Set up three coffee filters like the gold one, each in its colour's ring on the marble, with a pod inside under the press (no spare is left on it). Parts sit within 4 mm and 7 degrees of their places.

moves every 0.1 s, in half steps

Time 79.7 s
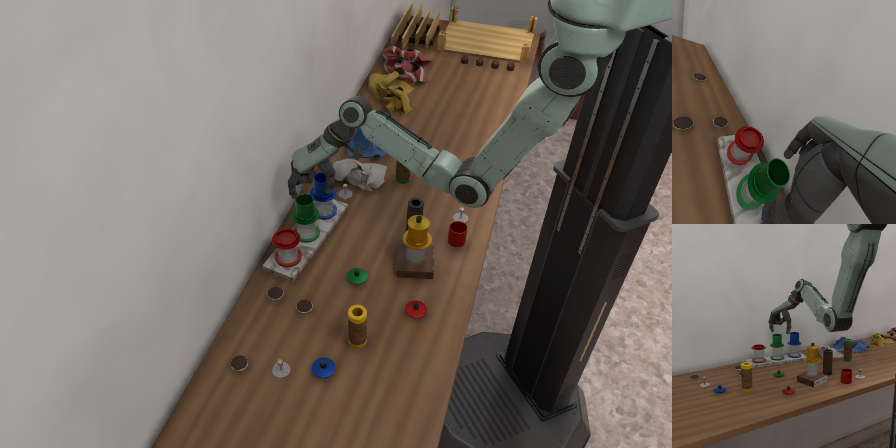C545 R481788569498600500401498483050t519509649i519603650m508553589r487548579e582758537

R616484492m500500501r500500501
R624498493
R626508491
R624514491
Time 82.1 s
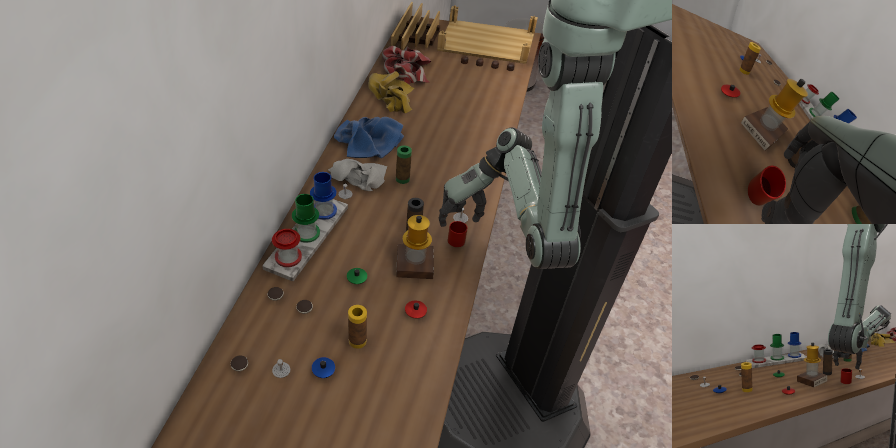C545 R581812562499600500401499483050t519509648i519603650m508553590r487548580e616760487

R498512500t500504500i500496500
R498526500t500506500i500495500
R500532500i500495500
R500534500t500505500i500495500
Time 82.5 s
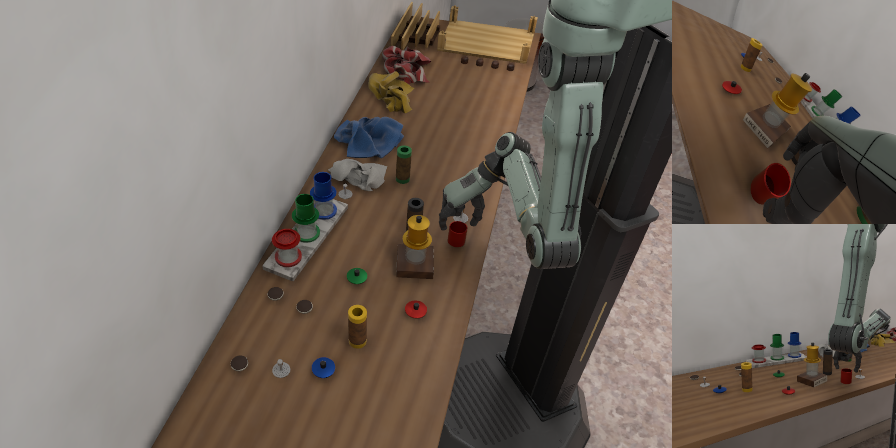C545 R581817562499600500401499483042t519514649i519598650m508553590r487548580e616760487

R500530500t500504500i500495500
R500524500t500504500i500495500
R500516500t500504500i500495500
R500508500t500504500i500495500
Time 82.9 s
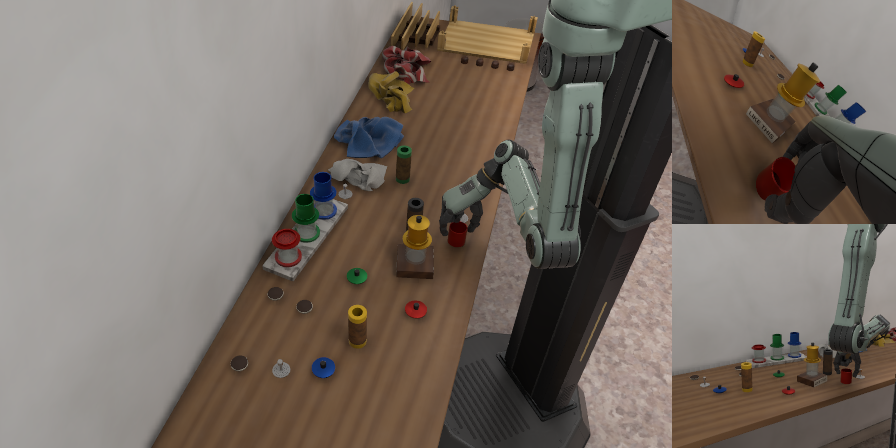C545 R581822562499600500401499483035t519519649i519592650m508553590r487548580e616760487

R500504500t500504500i500495500
Rt500504500i500495500
Rt500499500i501500500
Rt501506499i501493499m500500499r500500499
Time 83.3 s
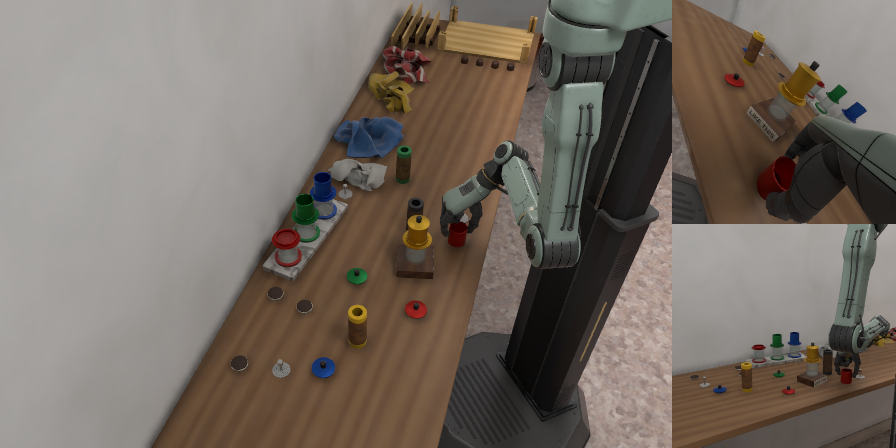C545 R581823562499600500401499483031t519521649i519589650m508553590r487548580e616760487

Rt502514498i502486497m500499496r500500496
Rt502521497i502480496
Rm500500496r500500496
Rt501521496i503480496m500500496r500500497
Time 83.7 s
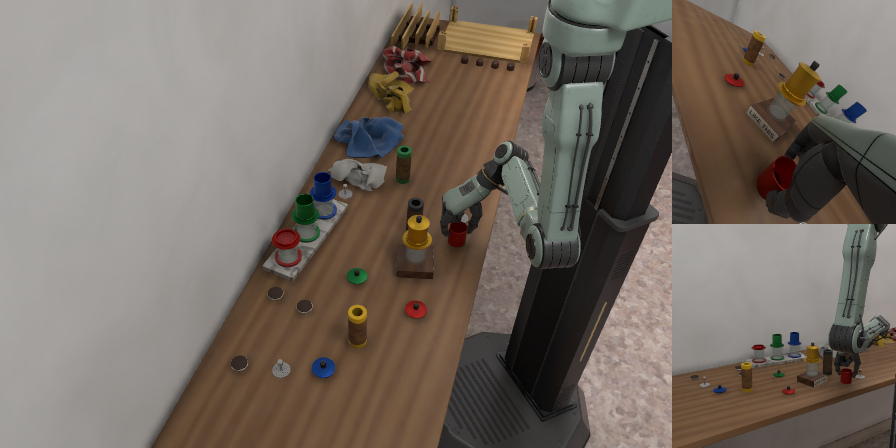C545 R581823562499600500401499483027t520523649i519587650m508552586r487548576e616760487

R500498500t501520496m500500496r500500497
R500486500m500500496r500500497
R500468500m500500496r500501497
R498448500
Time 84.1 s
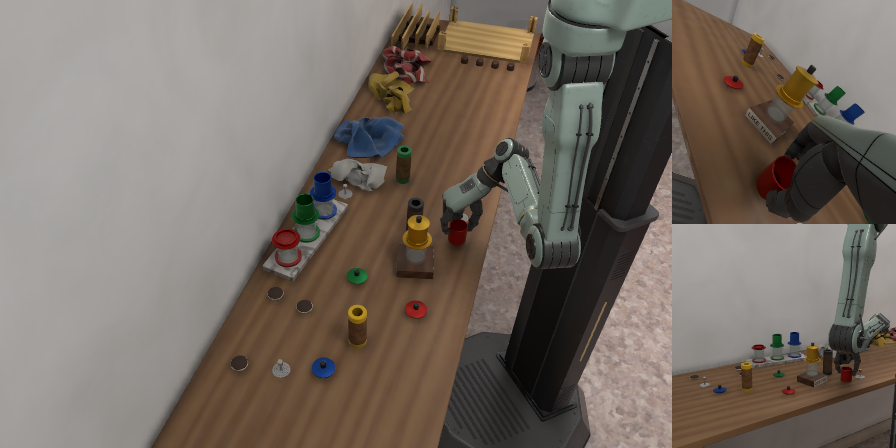C545 R581820562499600500401499483027t520523649i520587650m508552580r487549572e616760487

R496430500m500500497r500501497
R490410499
R480394498m500501498r500501498
R464386496
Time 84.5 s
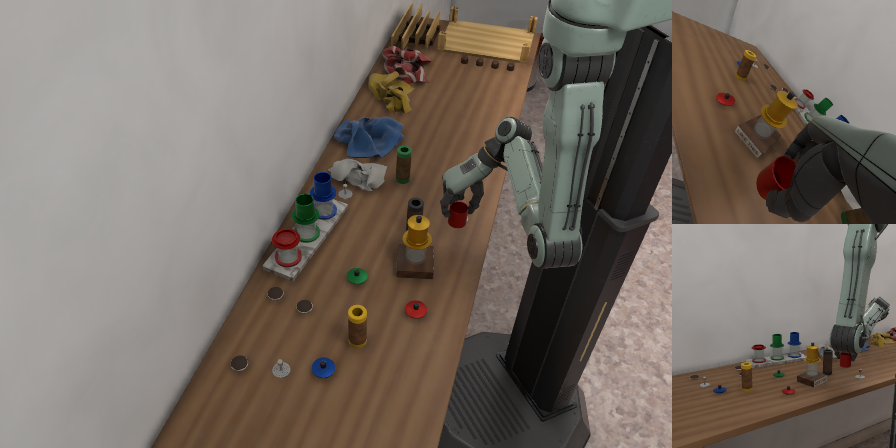C545 R578800562499600501401499483027t520523649i520587650m508552577r487550569e617760488

R450388494498500500500m500502499r500502499
R434410492
R423432491
R417452490
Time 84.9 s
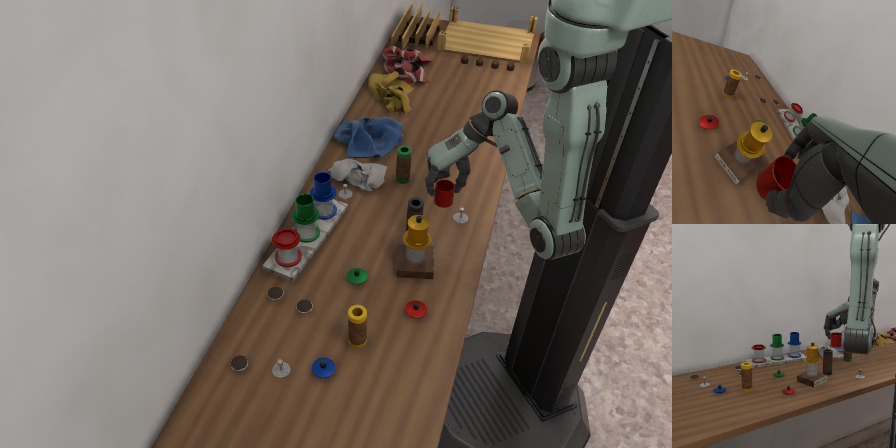C545 R565780560500600500401500483028t520523649i520587650m508554576r487552568e621763499

R415472490
R413486490
R409496487
R401504488
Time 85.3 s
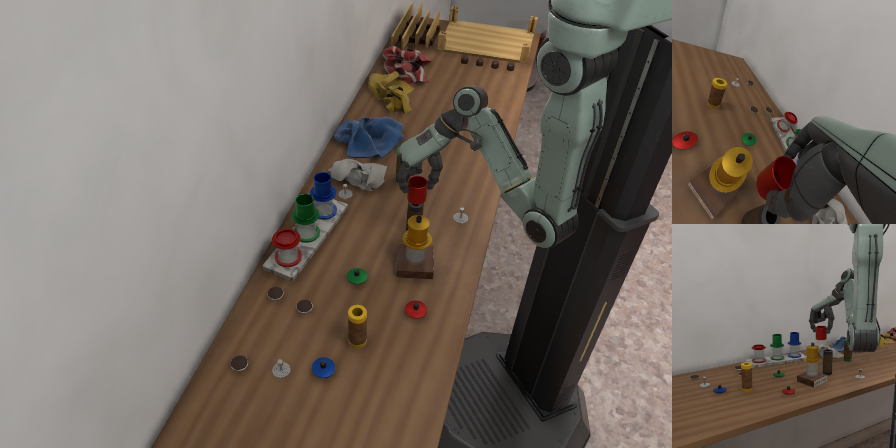C545 R546776558501600500401501483028t520523649i520587650m508554576r487552568e620764511

R393508487
R381510486
R373512485
R369512484
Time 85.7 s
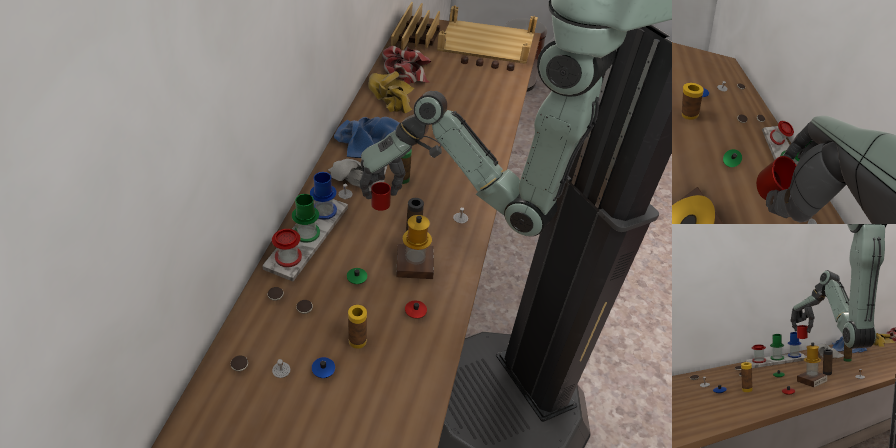C545 R521778554501600500401501483028t520523649i520587650m508554576r487552568e610765522

R367512484
R367512482
R369514482
R369516484
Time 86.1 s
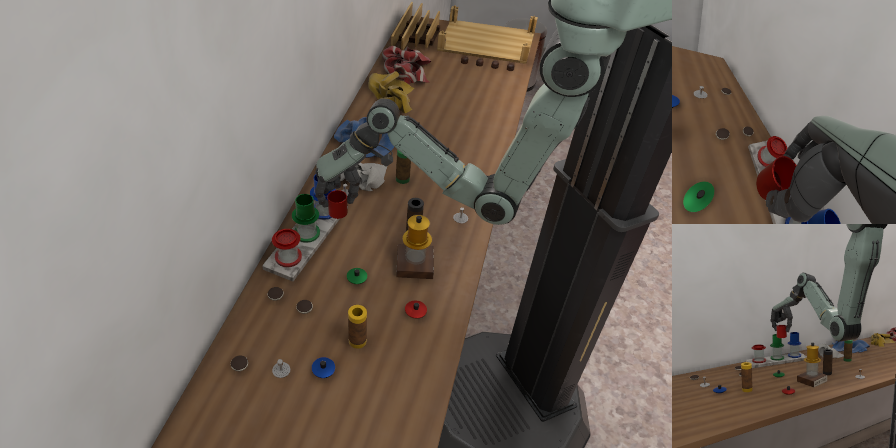C545 R493781551501600500401501483028t520523649i520587650m508554576r487552568e592762529

R371520485
R381526484
R395532485
R423538491
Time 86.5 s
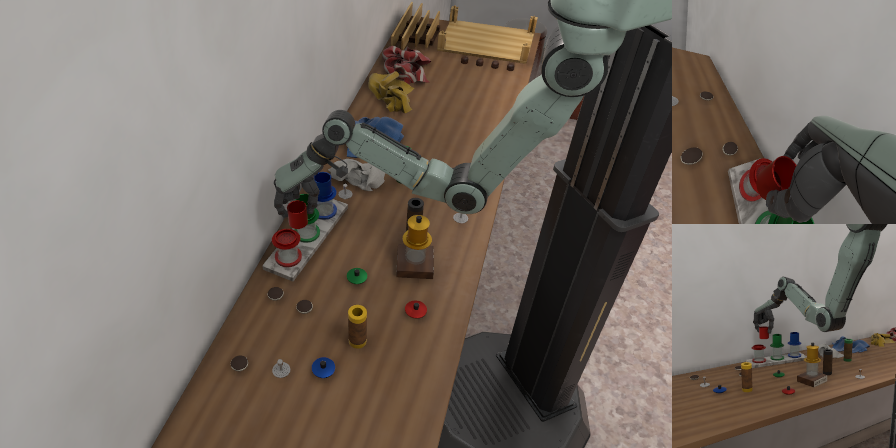C545 R467787547501600499401501483028t520523649i520587650m508554576r487552568e574755532

R452540494
R478534497
R494522501
R500514500
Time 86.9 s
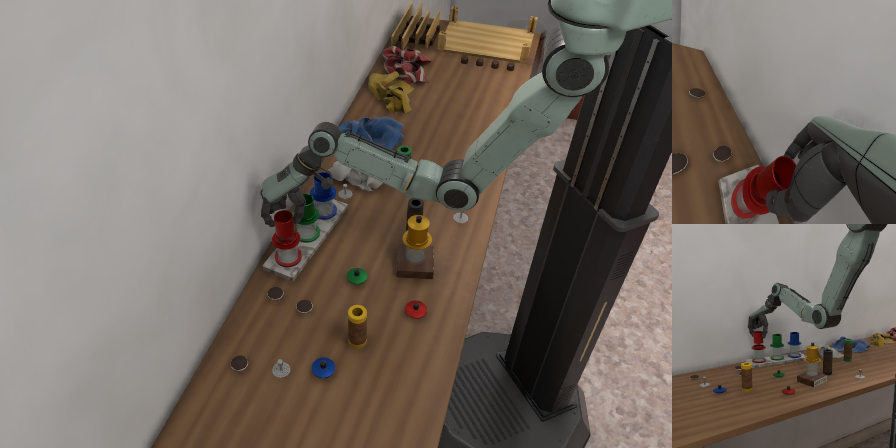C545 R461794546500600500401500483028t520523649i520587650m508554576r487552568e570754532

hold
hold
hold
hold
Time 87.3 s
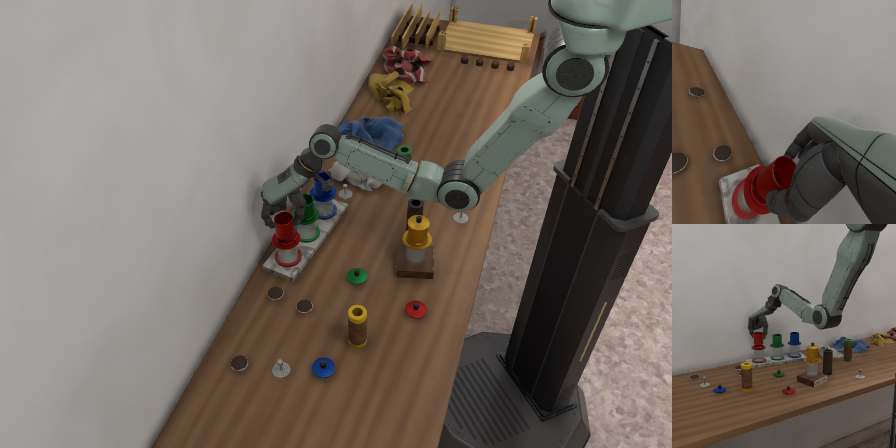C545 R461794546499600500401499483028t520523649i520587650m508554576r487552568e571754532

hold
hold
R500506502
R500514502
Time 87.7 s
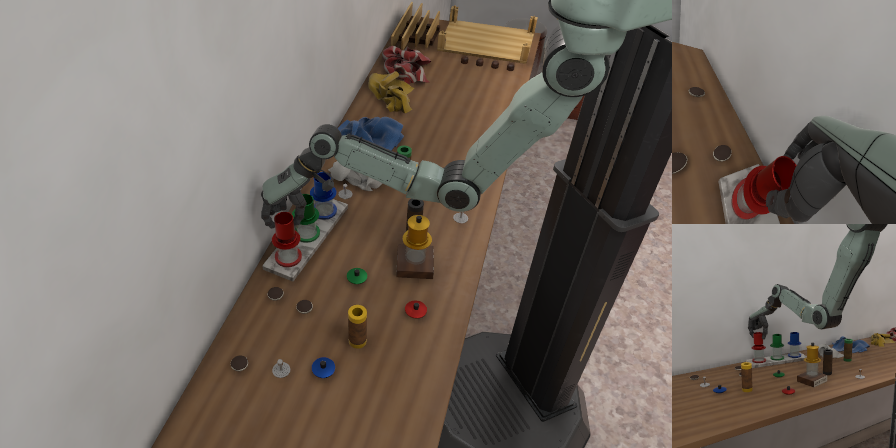C545 R461795546499600500401499483028t520523649i520587650m508554576r487552568e571754532

R500518500
R502520500
R502516500
R500510500
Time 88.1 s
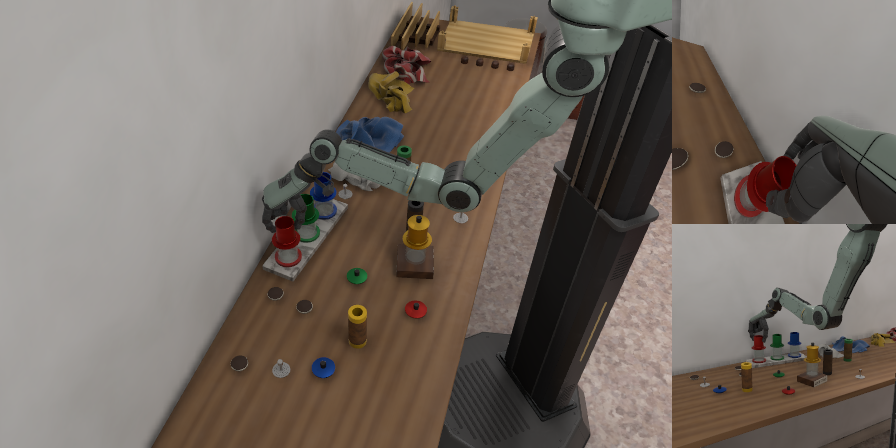C545 R461799547499600500401499483028t520523649i520587650m508554576r487552568e572754532

hold
hold
hold
Rt500510498i501489498
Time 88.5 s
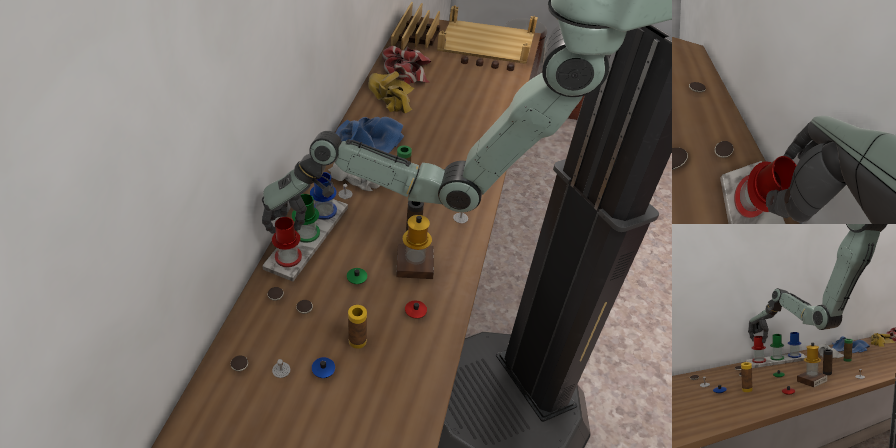C545 R461800546499600500401499483028t520523649i520587650m508554576r487552568e572754532

Rt501500500i500499500
Rt500499500i500501500
R500500500500498500500
Rt499500500i500501500
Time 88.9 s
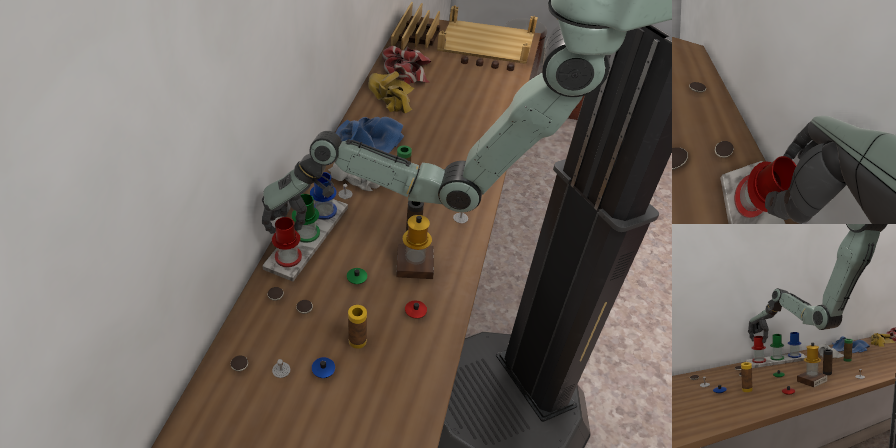C545 R461800546499600500402499483031t520521649i520589650m508554576r487552568e572754532

Rt500499500i500501500
Rt500496500i500505500m500500501r500500501
R500498500t500492500i500509500m500499506r500498505
R500486498t500490500i500510500m500500507r500497508
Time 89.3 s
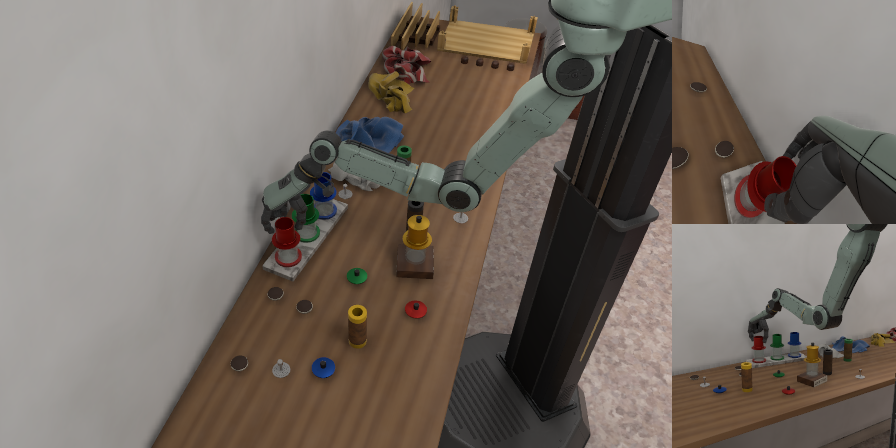C545 R461799546499600500402499482038t520517649i520594650m508554578r487551569e571754532

R502472496500502500500t500492500i500508500m500500507r500497508
R506460485m499500506r500499506
R510458469m499499505r500500504
R514468453m500499504
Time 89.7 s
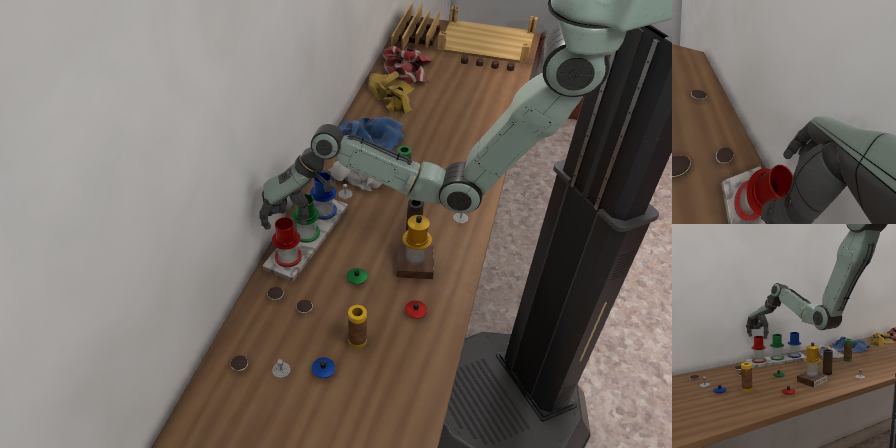C545 R462793544499600500401499484049t520510649i520602650m508554586r487548578e572755530

R517484444
R517496442
R517498444m500500501
R513500459500500498500
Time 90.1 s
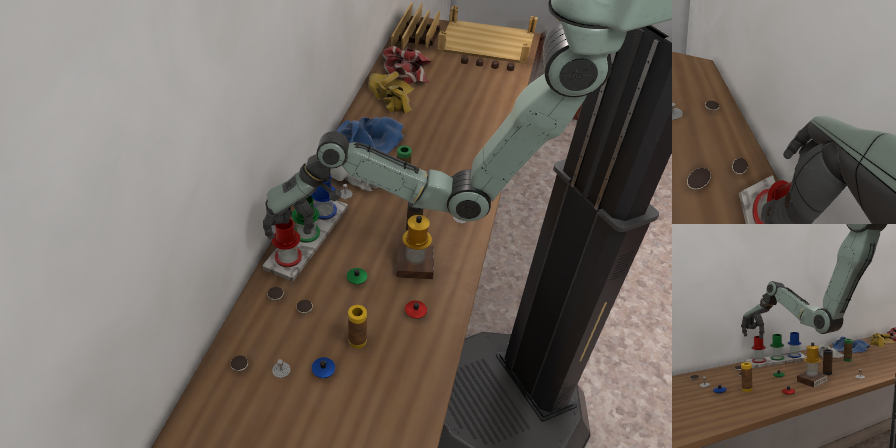C545 R466790531499600500401499484049t520509649i520602650m508553589r487549579e576757526

R507500475
hold
R500500496
R500500498
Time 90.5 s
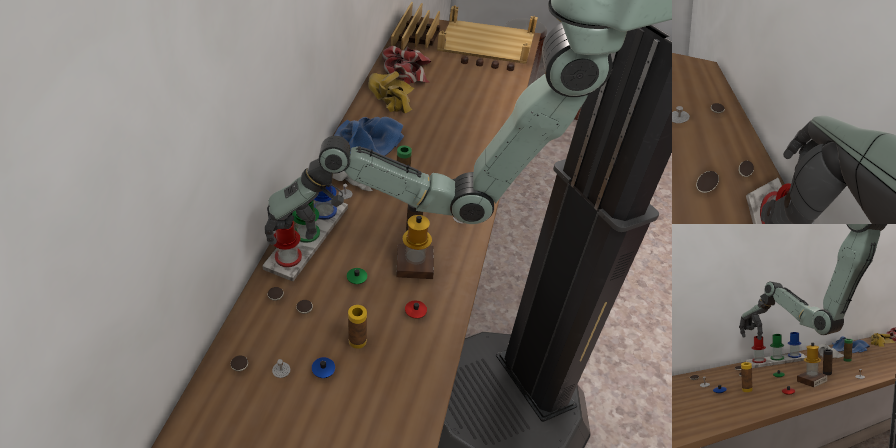C545 R467790527500600500401500484049t520509649i520602650m508553590r487549579e577757524

hold
hold
Ri500502500
Rt500495501i500507501
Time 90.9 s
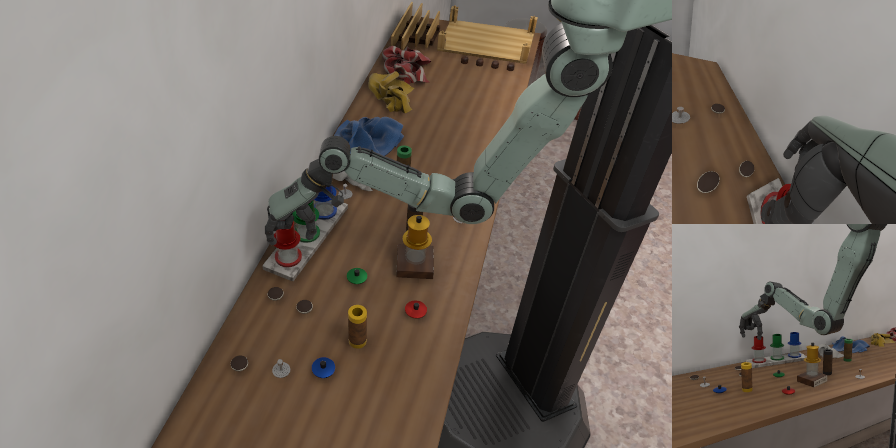C545 R467790527500600500401500483049t520509649i520603650m508553590r487549579e577757524

Rt500487500i500515500
Rt500482499i500518498
Rt500484498i500514498
hold
